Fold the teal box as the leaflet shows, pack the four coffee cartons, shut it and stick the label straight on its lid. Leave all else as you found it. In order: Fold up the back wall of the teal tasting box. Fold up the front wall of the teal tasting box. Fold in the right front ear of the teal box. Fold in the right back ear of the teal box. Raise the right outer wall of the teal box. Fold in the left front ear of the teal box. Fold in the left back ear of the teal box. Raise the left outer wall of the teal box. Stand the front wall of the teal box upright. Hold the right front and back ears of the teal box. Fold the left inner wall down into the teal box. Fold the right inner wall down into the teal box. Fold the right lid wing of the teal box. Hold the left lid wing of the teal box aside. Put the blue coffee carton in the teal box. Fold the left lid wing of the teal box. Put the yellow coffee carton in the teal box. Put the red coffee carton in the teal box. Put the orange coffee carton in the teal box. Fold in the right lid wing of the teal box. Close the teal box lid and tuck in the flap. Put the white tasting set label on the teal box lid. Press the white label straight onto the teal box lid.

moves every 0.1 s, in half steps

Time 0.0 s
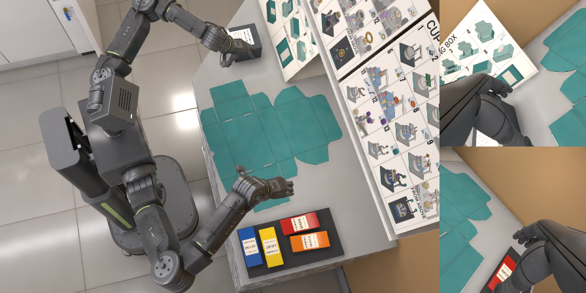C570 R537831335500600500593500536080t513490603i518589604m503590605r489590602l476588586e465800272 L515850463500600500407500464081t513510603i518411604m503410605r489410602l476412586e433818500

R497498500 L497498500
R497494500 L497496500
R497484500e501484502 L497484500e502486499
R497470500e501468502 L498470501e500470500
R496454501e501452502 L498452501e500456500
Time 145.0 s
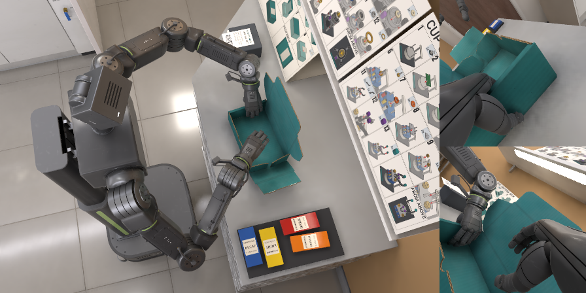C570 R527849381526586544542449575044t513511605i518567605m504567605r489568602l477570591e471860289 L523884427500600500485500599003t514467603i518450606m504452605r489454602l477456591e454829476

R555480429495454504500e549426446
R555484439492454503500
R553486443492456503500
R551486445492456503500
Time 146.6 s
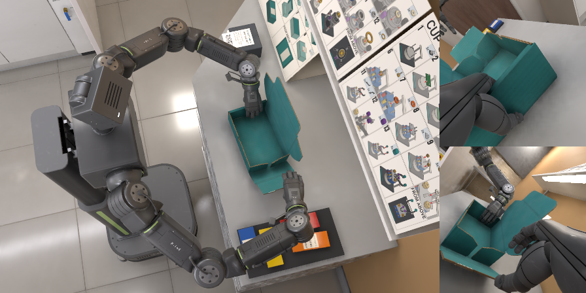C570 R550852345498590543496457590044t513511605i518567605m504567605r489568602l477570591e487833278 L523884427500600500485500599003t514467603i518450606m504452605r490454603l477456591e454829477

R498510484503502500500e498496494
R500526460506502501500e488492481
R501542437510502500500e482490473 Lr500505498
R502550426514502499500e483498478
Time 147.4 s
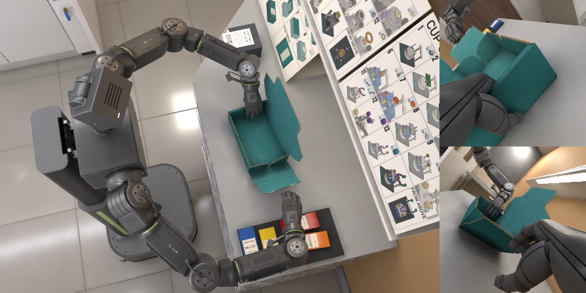C570 R551869334499584554498446584044t513511605i518567605m504567605r489568602l477570591e483836274 L523884427500600500485500599003t514467603i518450606m504452605r489455603l477456591e454829477

R475528564514500499500
R473494568513500500500
R473472565511500502500
R475460564510500500500
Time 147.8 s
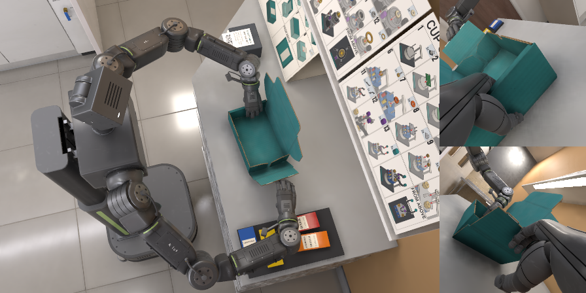C570 R547868346499580560498440580044t513511605i518567605m504567605r489568602l477570591e481841276 L523884427500600500485500599003t514467603i518450606m504452605r489455603l477456591e454829477

R475458566510500500500
R474460569510500500500
R474466572513500500500
R472476573517500500500
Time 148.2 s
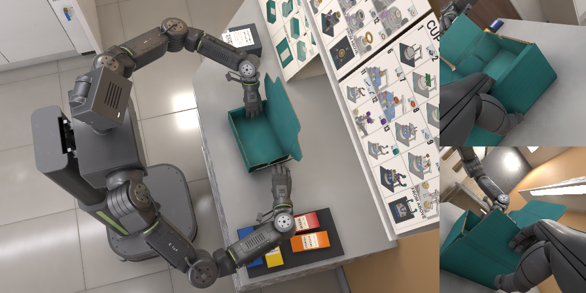C570 R543862358499576565499435576043t513511605i518567605m504567605r489568602l477570591e481843278 L523884427500600500485500599003t514467603i518451606m504452605r489455603l477456591e454829477

R472490573520500500500 Lm499508496r501506498
R473506570524500499500
R477520562520500500500e493536538
R480534550507500500500
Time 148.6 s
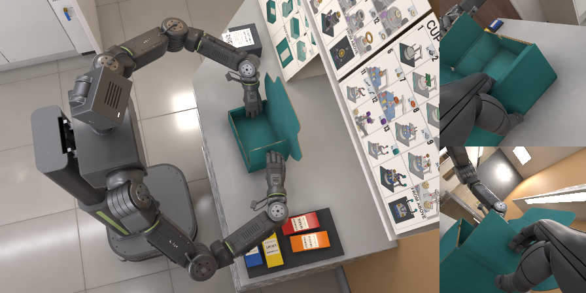C570 R539863370499567574499426567043t513511605i517565605m504567605r489568602l477570591e479849283 L523884427500600500485500599003t513467603i518451605m502452604r489455603l477456591e454829477

R485534536487500500500i500503501 L499498498m501506497
R486526525470500500500
R490512517459500498500
R492506513454500499500i501501500
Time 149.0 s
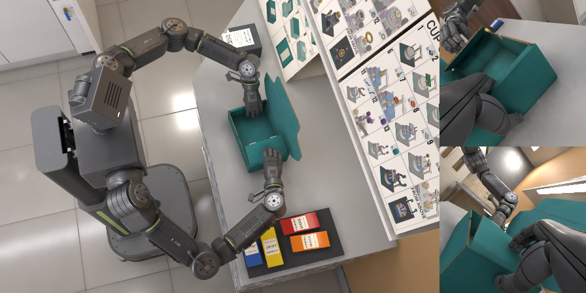C570 R537868374499579562498438579045t512511605i517569606m504567605r489568602l477570591e481847284 L523884427500600500485500599003t513467603i518451605m503452605r489455603l477456591e454829476

R494504509462500499500
R496502505476500498500
Rt501501500i500499500
hold
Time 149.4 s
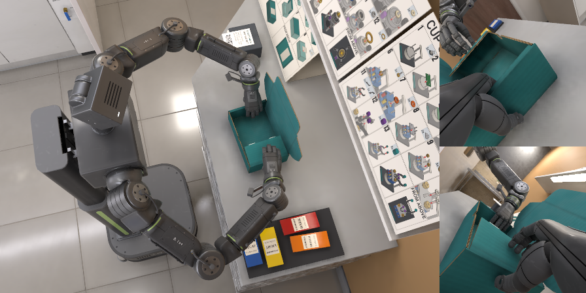C570 R537868375499587550498450587045t512510605i518568606m504567605r489568602l477570591e485842283 L523884427500600500485500599003t513467603i518451605m503452605r489455603l477456591e454829476

Rm500501501
hold
R498502504493496500500
R499506508480492500500
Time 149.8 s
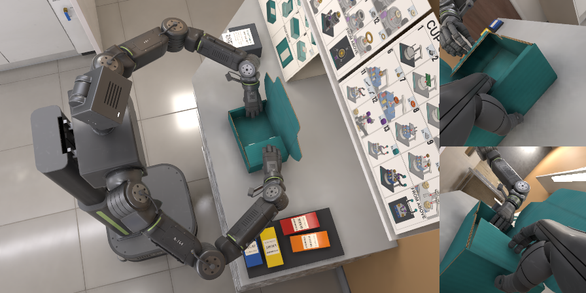C570 R537868375499588548497452588045t512510605i518568606m504567605r489568602l477570591e486842283 L523884427500600500485500599003t513467603i518451605m503452605r489455603l477456591e454829476

R498514511469484498500t501502500m499501500
R501522512463476498500
R503528510464472495500
R505528504464472495500
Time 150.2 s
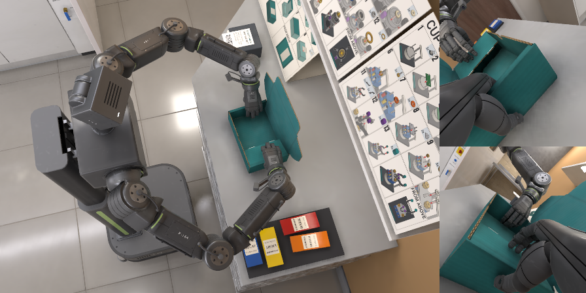C570 R537873376495596529484471594045t513510605i518568606m503569605r489568602l477570591e492838289 L523884427500600500485500599003t513467603i518451605m503452605r489455603l477456591e454829476

R506528498464472492500
R507526492463474490500
R507520492468478491500
Rt500499500m501498500
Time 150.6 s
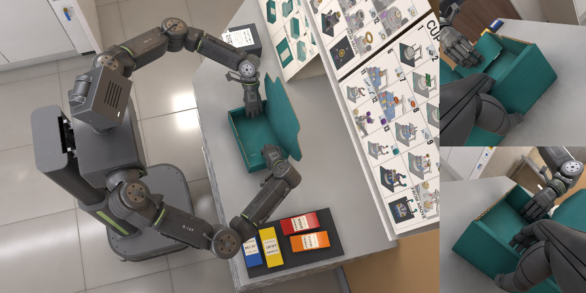C570 R538877375497600509469490594044t513512605i518569606m503569605r489568602l477570591e497835297 L523884427500600500485500599003t513467603i518451605m503452605r489455603l477456591e454829476

Ri499499499
R499500496t499499500
Ri499498499
Ri500498500
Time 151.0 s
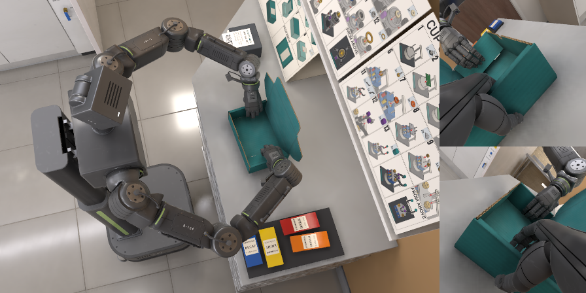C570 R539877374497600507468492594045t513511605i517569605m503569605r489568602l477570591e498834298 L523884427500600500485500599003t513467603i518451605m503452605r489455603l477456591e454829476

Rm501498500
R502504499496498498500t500505500i500500501m500499500r500495500l500493500e509486506
R505510496490492497500m500499500e515476514
R508516494488488494500m499500500r500495500l500494500e519474518
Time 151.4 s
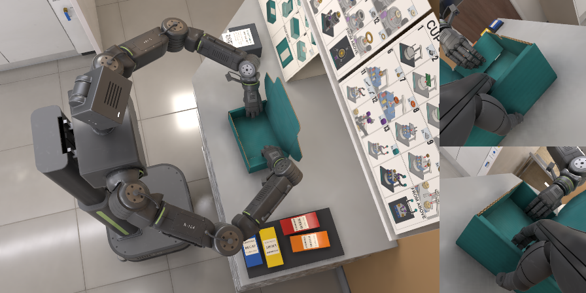C570 R539878374498600504465496594041t513515605i517569606m504568605r489565602l477564591e499832298 L523884427500600500485500599003t513467603i518451605m503452605r489455603l477456591e454829476

R506518495489490496500t500504500r500501500l500494500e514480519
R505518496493492498500t500504500i500501500l500494500e509488516
R500516497t500504500l500495500e506492511
R499516498t500504500m501500500l500500501e503496508
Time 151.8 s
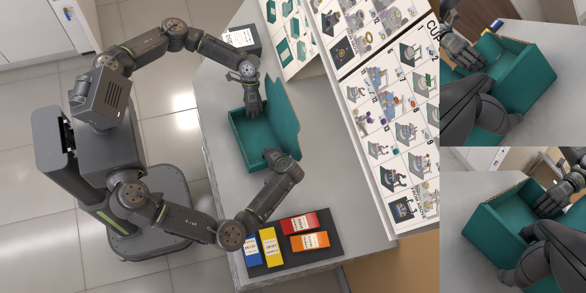C570 R540881373499600500461499592038t513519605i517570606m503569605r489566602l477559591e501829300 L523884427500600500485500599003t513467603i518451605m503452605r489455603l477456591e454829476

R497516500t500504500l500501500 Lt500469482r501507497
R497514500t500504500
Rt500504500
Rt500504500
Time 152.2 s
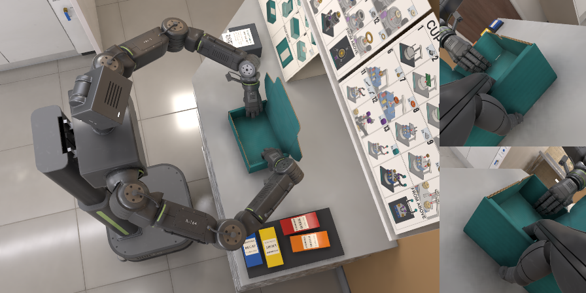C570 R540883373500600500461500592033t513524605i517570606m504569605r489566602l477560591e501830301 L523884427500600500485500599003t513467603i518451605m503452605r489455603l477456591e454829476

hold
R499498498503502500500t500504500
R500498497507502502500t500504500
R499498496512500503500t500502500
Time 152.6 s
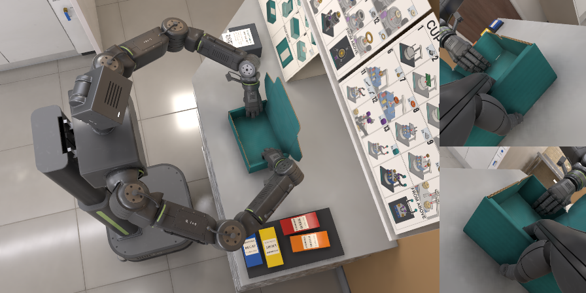C570 R541883373499600503461497592030t513527605i517570606m504569605r489567602l477561591e501830300 L523884427500600500485500599003t513467603i518451605m503452605r489455603l477456591e454829476

R499498496516500505500t501513495i500493499m500496499r500498500l500505500
R498498497514500505500t503526488i500485498m500492499r500496500
Rt505534480i500479496m500488497r500494499
Rt504531482r500493499
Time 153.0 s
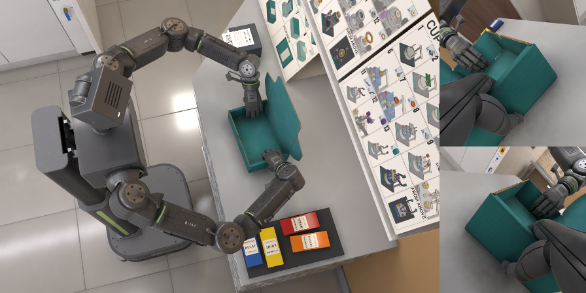C570 R541883373496599509461490592023t513532603i518567605m504567605r489565602l477565591e500832299 L523884427500600500485500599003t513468603i518451605m503452605r489455603l477456591e454829477

Rt504531482i499480496m500489497r501493499l500497500
Rr501494499
Rt504530483i499483496m500492499r500494499l500497500
Rt504530482m500493499l500497500
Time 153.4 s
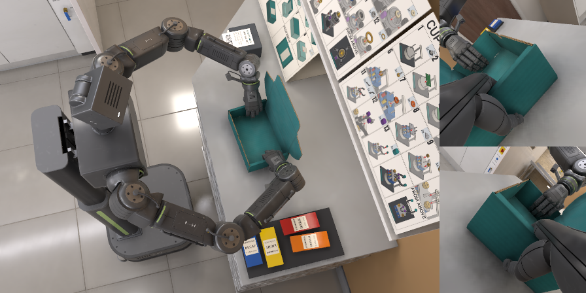C570 R541883373496599510461490592013t513535602i517561605m504560604r490559601l477563591e499832299 L523884427500600500485500599003t513468604i518452605m503453604r489456603l477456591e454829477

Rr500496500l500497500
Rr500496500 Lt501467481m501505498r501505497
Rt505529482l500501500
Rr500499500
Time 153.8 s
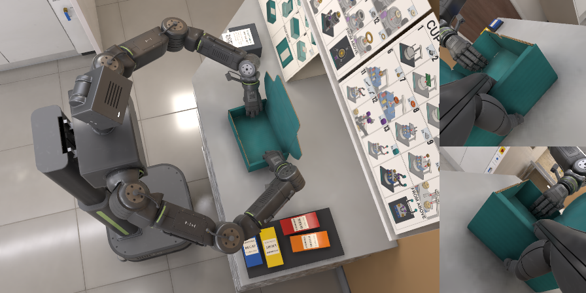C570 R541883373496599509461490592009t513536602i517558604m504558604r489557602l477561591e499832299 L523884427500600500485500599003t513468604i518452605m504453605r490456602l477456591e454829477

Rr500502500
Rl500499500
Ri501493500m499492501r500490500l498490501
Ri501492501r500490500l498491501
R496496505m500492500r500490499l499491500
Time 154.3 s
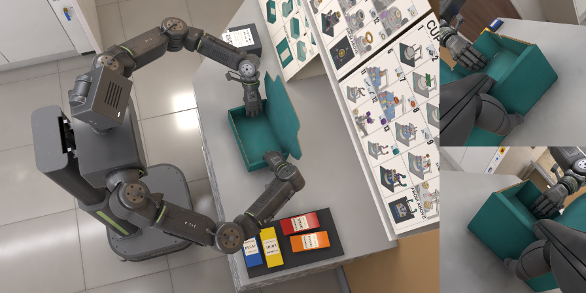C570 R541883373496599509461490592009t513536602i518558605m503557605r489556603l475556592e499832299 L523884427500600500485500599003t513468604i518452605m504453605r490456602l477456591e454829477

Rr500487497l501490499
Ri500494499m501495499r501486495l502490498
Rt505529482i500496500r502486493l503490498
Rm500498500r502486493l503493498
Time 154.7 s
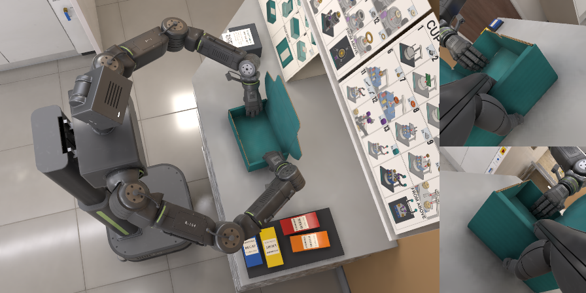C570 R541883373496599509460490591004t513536603i518554606m504552606r488550602l475549592e500832299 L523884427500600500485500599003t513468604i518452605m504453605r490456602l477456591e454829477

hold
hold
hold
Ri500497500m500497500 Lt500482492i499511496m500502499r500503499
R498498504502504499500i500495499m500496500 Lt500499500i500501500m500501500r500500501
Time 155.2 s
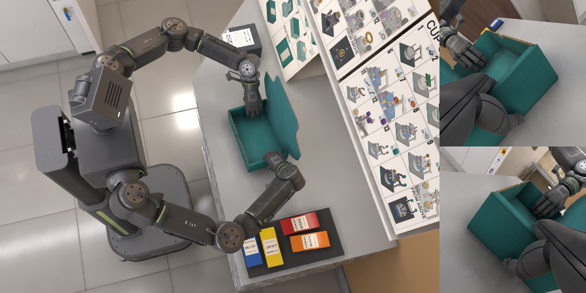C570 R540883373496599509460490591004t513535603i518553607m503552606r486549602l475548592e500832300 L523884427500600500485500599004t513469604i518452605m504453605r490456602l477456591e454829477

Rm500495500 Lt500501500i500499500m500499500r500499500l500499500
Ri500495499 Lt500500499i500498500m500498500r500498500l500498500
Ri500494499m500494499 Lt501500499i500497500m500497500r500497499l500497500
R498496501i500493499 Lt501500499i500497500m500496500r500496500l500496500
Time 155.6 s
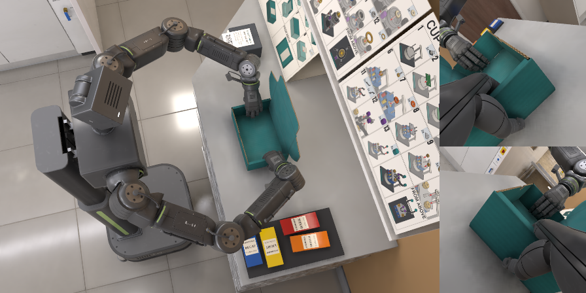C570 R540883373496599510460490591003t514536603i519553607m503551607r486548601l476547592e500832299 L523884427500600500485500599011t512474604i518450605m504451605r490454602l477454591e454829476

Lt501505499i500492500m500491500r500488500l500491500
Lt501510500i500489500m500489501l499486501
Lt502510500r500491500l500489501
Lt501507500m500495500r500494500l500491500
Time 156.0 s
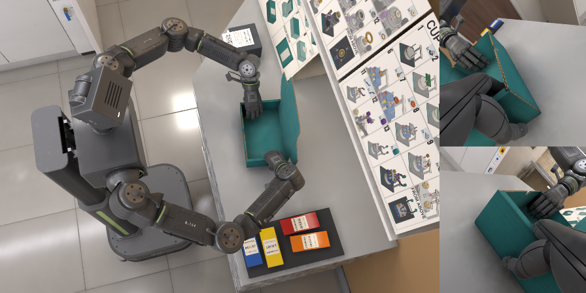C570 R541883373497599510461490592003t516536603i519554608m503550607r487544600l477543591e500832299 L523884427500600500485500599030t513483604i518440605m503441605r490442602l476441592e454829476

Ri499491498r502493496 Lt500501500i500499500r500496500
Rt501528482 Lt500498500m500498500
Lm500499500
Lt500497500
L497480500t499498501
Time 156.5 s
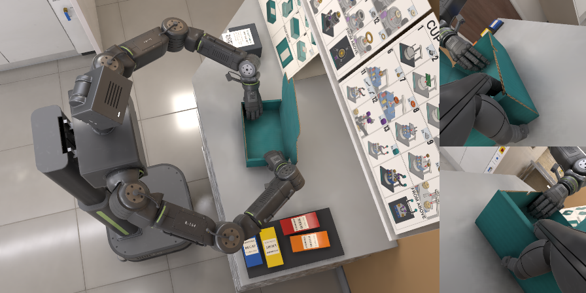C570 R541883373497599509461490592003t516536603i519555608m503550607r486544600l477543591e500832299 L523884427500600500485500599032t513483604i518439605m503438605r490438602l476436592e454829476

L497448500
L497418500
L497404500
L498404497500498500500
